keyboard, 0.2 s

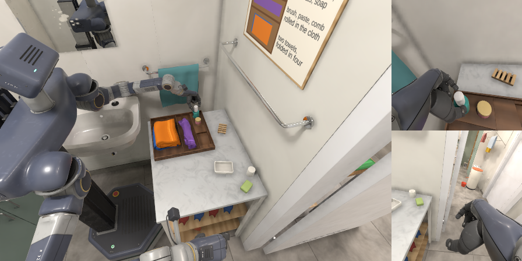R 52 658 146, 13 90 42, 99 -13 -2, 34, tips 15 13 125, 15 80 125, 6 43 74, -10 40 66, -21 39 60. L -5 759 888, 29 91 -31, -73 0 -69, 24, tips 16 -19 124, 15 -74 125, 6 -43 73, -10 -41 64, -21 -39 59. Base. Camera 850, -1 74 67, 100 1 0

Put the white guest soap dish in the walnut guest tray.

R> x1 L> r1 s1 x1 ring 0 1 1
